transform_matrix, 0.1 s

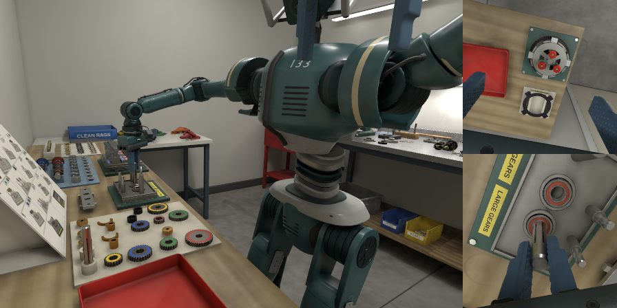R 368 -500 93, 0 0 -100, 76 65 0, 16. L 289 300 433, 0 0 -100, 0 100 0, 110. Base. Camera 564 515 379, -50 -83 -23, -86 51 3
right matrix: -0.651 0.759 0.002 0.368 0.759 0.651 -0.004 -0.500 -0.004 -0.002 -1.000 0.093; gripper: 0.016
left matrix: -1.000 0.000 0.000 0.289 0.000 1.000 0.000 0.300 0.000 0.000 -1.000 0.433; gripper: 0.110
base: 0.000 0.000 0.000

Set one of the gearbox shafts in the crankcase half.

right gripper: 0.031
